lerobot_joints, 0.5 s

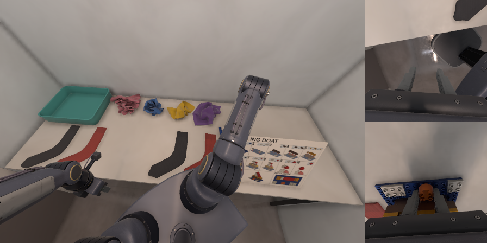R joints 55 53 -14 66 -7 62 -21, 249 -626 34, -28 21 -94, -60 -80 0, 30. L joints -29 14 -25 137 -25 35 -27, 293 198 201, 0 0 -100, -80 -60 0, 44. Torso joints 587. Base. Head -33 55. Camera 33 -41 811, 49 -31 -82, -54 -84 0
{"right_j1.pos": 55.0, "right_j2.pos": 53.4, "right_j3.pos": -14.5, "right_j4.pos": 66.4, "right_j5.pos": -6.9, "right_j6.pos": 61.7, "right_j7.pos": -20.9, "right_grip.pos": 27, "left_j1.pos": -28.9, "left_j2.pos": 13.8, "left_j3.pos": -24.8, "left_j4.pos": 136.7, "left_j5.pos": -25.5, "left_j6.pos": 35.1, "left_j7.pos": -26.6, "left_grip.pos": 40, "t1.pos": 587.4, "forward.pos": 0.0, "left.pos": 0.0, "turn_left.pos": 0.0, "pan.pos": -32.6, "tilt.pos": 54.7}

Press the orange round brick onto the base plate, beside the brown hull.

{"right_j1.pos": 55.4, "right_j2.pos": 54.8, "right_j3.pos": -14.4, "right_j4.pos": 66.2, "right_j5.pos": -6.8, "right_j6.pos": 60.5, "right_j7.pos": -20.8, "right_grip.pos": 0, "left_j1.pos": -28.9, "left_j2.pos": 13.9, "left_j3.pos": -24.7, "left_j4.pos": 136.6, "left_j5.pos": -25.4, "left_j6.pos": 35.1, "left_j7.pos": -26.6, "left_grip.pos": 40, "t1.pos": 587.3, "forward.pos": 0.0, "left.pos": -0.1, "turn_left.pos": 0.0, "pan.pos": -32.5, "tilt.pos": 54.7}
